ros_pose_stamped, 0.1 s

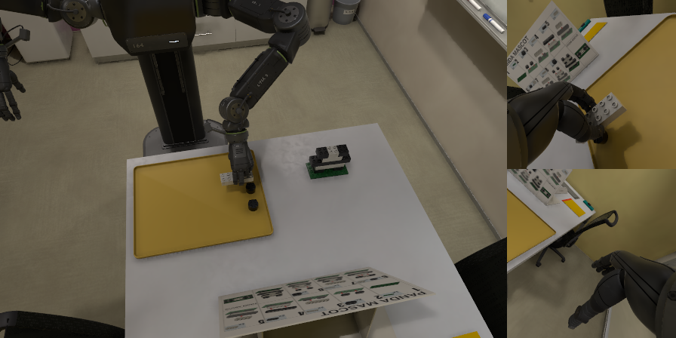R 409 -353 1057, 0 0 -100, 100 0 0, 81, tips 13 -10 103, 18 89 104, 3 90 105, -11 90 102, -24 88 86. L 595 177 841, 1 0 -100, -100 0 -1, 27, tips 13 -19 104, 20 -59 105, 6 -59 105, -8 -34 49, -17 -33 45. Base. Camera 1183 98 1709, -57 12 -81, 20 98 1
right_pose: {position: {x: 0.4087, y: -0.3530, z: 1.0571}, orientation: {x: -0.707, y: -0.707, z: 0.000, w: 0.002}}
right_gripper: {position: 0.0806}
right_thumb: {thumb_x: 0.0126, thumb_y: -0.0104, thumb_z: 0.1033}
right_index: {index_x: 0.0177, index_y: 0.0890, index_z: 0.1043}
right_middle: {middle_x: 0.0033, middle_y: 0.0896, middle_z: 0.1053}
right_ring: {ring_x: -0.0105, ring_y: 0.0899, ring_z: 0.1022}
right_little: {little_x: -0.0237, little_y: 0.0879, little_z: 0.0857}
left_pose: {position: {x: 0.5948, y: 0.1775, z: 0.8406}, orientation: {x: -0.709, y: 0.706, z: -0.003, w: 0.001}}
left_gripper: {position: 0.0268}
left_thumb: {thumb_x: 0.0126, thumb_y: -0.0192, thumb_z: 0.1044}
left_index: {index_x: 0.0201, index_y: -0.0586, index_z: 0.1049}
left_middle: {middle_x: 0.0055, middle_y: -0.0586, middle_z: 0.1053}
left_ring: {ring_x: -0.0078, ring_y: -0.0335, ring_z: 0.0493}
left_little: {little_x: -0.0174, little_y: -0.0330, little_z: 0.0447}
base: {forward: 0.0000, left: 0.0000, turn_left: 0.000}

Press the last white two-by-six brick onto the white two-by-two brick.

right_pose: {position: {x: 0.4085, y: -0.3523, z: 1.0574}, orientation: {x: -0.707, y: -0.707, z: 0.001, w: 0.001}}
right_thumb: {thumb_x: 0.0125, thumb_y: -0.0103, thumb_z: 0.1033}
right_index: {index_x: 0.0178, index_y: 0.0890, index_z: 0.1043}
right_ring: {ring_x: -0.0106, ring_y: 0.0899, ring_z: 0.1022}
left_pose: {position: {x: 0.5872, y: 0.2459, z: 0.8656}, orientation: {x: -0.706, y: 0.708, z: 0.001, w: -0.001}}
left_gripper: {position: 0.0118}
left_thumb: {thumb_x: 0.0135, thumb_y: -0.0339, thumb_z: 0.1008}
left_index: {index_x: 0.0191, index_y: -0.0510, index_z: 0.1031}
left_middle: {middle_x: 0.0050, middle_y: -0.0509, middle_z: 0.1023}
left_ring: {ring_x: -0.0083, ring_y: -0.0341, ring_z: 0.0484}
left_little: {little_x: -0.0172, little_y: -0.0334, little_z: 0.0443}
base: {forward: -0.0001, left: 0.0001, turn_left: 0.000}
